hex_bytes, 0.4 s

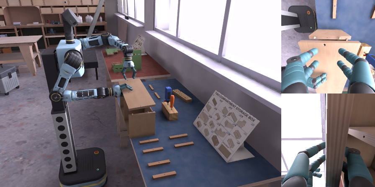R -78 641 1408, 97 0 23, 0 100 0, 7, tips 19 -10 129, 19 14 131, -19 12 130, -19 -11 130. L -95 593 1553, 3 99 -14, 97 0 23, 50, tips 19 33 131, 19 -33 131, -19 -33 131, -19 33 131. Base. Camera 1735, 0 43 90, 100 1 0

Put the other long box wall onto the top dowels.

7FC8B380E7BB81F7BDFFF8008008008008008008008008008008008008008008008008008008DD800800800800800800800800800800800800800800800
